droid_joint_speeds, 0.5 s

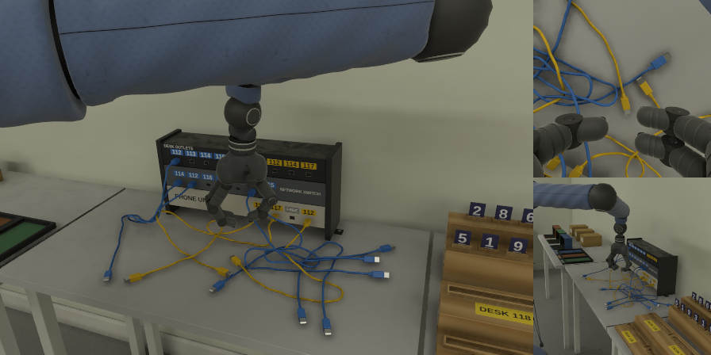R joints 96 59 -110 118 -70 -3 26, 644 -337 130, 3 9 -100, -53 85 6, 27, tips 0 -26 159, 15 24 160, -15 24 160. Torso joints 721. Base. Camera -197 -680 624, 87 29 -39, 30 -95 -4

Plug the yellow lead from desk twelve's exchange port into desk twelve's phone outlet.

[-0.15, -0.06, -0.13, -0.08, 0.18, -0.16, -0.60, 0.82, 0.000, 0.000, 0.000, 0.000, 0.000, 0.000, 0.000, 0.000, 0.000, 0.000, 0.000, 0.000, 0.000]
